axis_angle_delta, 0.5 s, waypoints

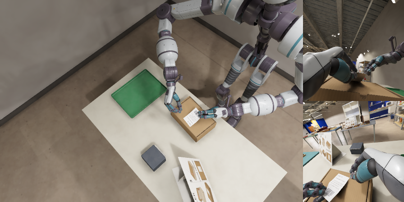R 620 -96 929, -8 71 -70, 100 5 -7, 0, tips 21 52 153, 30 67 155, 6 64 154. L 531 17 910, 66 -70 -27, -59 -26 -77, 0, tips 22 -50 153, 30 -67 154, 6 -67 154. Base. Camera 1093 352 2291, -25 -41 -88, -74 67 -10

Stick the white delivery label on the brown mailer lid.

right position: -0.2 0.6 -0.1; thumb: 0.0 0.3 -0.1; index: 0.0 -0.2 -0.1; middle: 0.0 0.0 0.0
left position: -0.1 -0.1 -0.2; rotation: 0.02 0.68 -0.73 0.1; thumb: 0.0 -0.1 -0.1; index: 0.0 0.1 0.0; middle: 0.0 0.0 0.0
base: 0.0 0.0 0.0
